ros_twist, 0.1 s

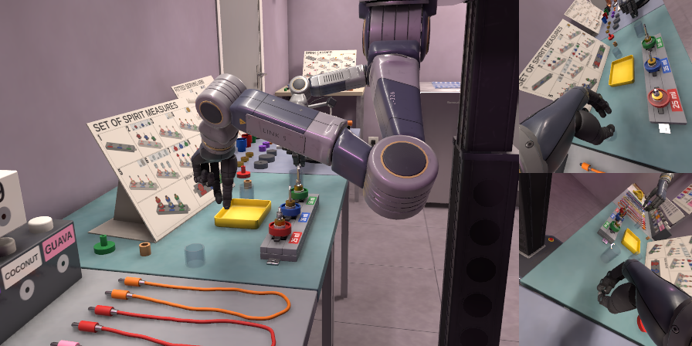R 343 -312 53, 0 0 -100, 1 100 0, 4, tips 15 37 124, 25 54 126, 6 56 125, -10 41 57, -22 41 52. L 393 268 133, 0 0 -100, -50 87 0, 20, tips 15 -29 124, 23 -65 125, 7 -64 125, -10 -40 66, -22 -40 59. Base. Camera 98 1115 447, 24 -93 -28, -97 -24 -4

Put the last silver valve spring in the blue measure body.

right_twist: {linear: {x: 0.029, y: 0.159, z: 0.070}, angular: {x: 0.00, y: 0.00, z: 0.00}}
right_gripper: {position: 0.000}
right_thumb: {thumb_x: 0.000, thumb_y: 0.000, thumb_z: 0.000}
right_index: {index_x: 0.000, index_y: 0.000, index_z: 0.000}
right_middle: {middle_x: 0.000, middle_y: 0.000, middle_z: 0.000}
right_ring: {ring_x: 0.000, ring_y: 0.000, ring_z: 0.000}
right_little: {little_x: 0.000, little_y: 0.000, little_z: 0.000}
left_twist: {linear: {x: 0.000, y: 0.000, z: 0.000}, angular: {x: 0.00, y: 0.00, z: 0.00}}
left_gripper: {position: 0.020}
left_thumb: {thumb_x: 0.000, thumb_y: 0.000, thumb_z: 0.000}
left_index: {index_x: 0.000, index_y: 0.000, index_z: 0.000}
left_middle: {middle_x: 0.000, middle_y: 0.000, middle_z: 0.000}
left_ring: {ring_x: 0.000, ring_y: 0.000, ring_z: 0.000}
left_little: {little_x: 0.000, little_y: 0.000, little_z: 0.000}
cmd_vel: {linear: {x: 0.000, y: 0.000}, angular: {z: 0.00}}
